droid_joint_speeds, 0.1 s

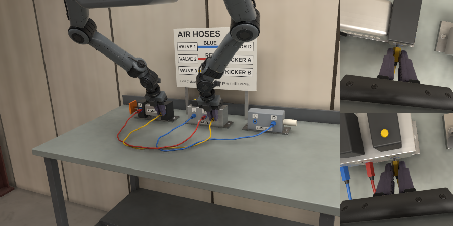R joints 46 7 -101 52 -22 -39 -66, 516 -32 911, 46 2 -89, 5 -100 0, 14. L joints 36 35 -83 70 -16 -36 -85, 504 242 911, 45 3 -89, 5 -100 -1, 14. Torso joints 737. Base. Camera -869 -630 1420, 82 49 -30, 50 -87 -6

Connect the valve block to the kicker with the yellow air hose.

[0.06, -0.10, 0.06, -0.22, -0.06, 0.12, -0.06, 0.99, 0.09, -0.08, 0.05, -0.15, -0.11, 0.07, -0.01, 0.99, -0.001, 0.000, 0.000, 0.00]
